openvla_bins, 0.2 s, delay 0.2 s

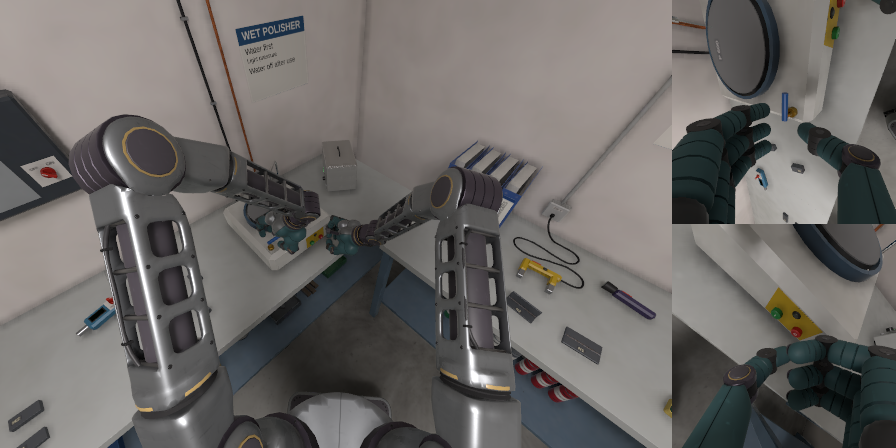R -27 84 1261, -52 15 84, 15 -95 26, 0, tips 0 0 232, 37 17 173, 0 18 173, -37 17 173. L -241 48 1070, -45 29 85, 58 81 3, 46, tips 0 38 232, 37 -36 234, 0 -36 234, -37 -36 234. Camera 1928, 0 -67 -75

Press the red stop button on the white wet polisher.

121 122 133 128 128 128 0 128 128 128 128 128 128 128 128 128 128 128 128 128 128 128 128 128 128 58 128 128 128 128 128 128 128 128 128 128 128 128
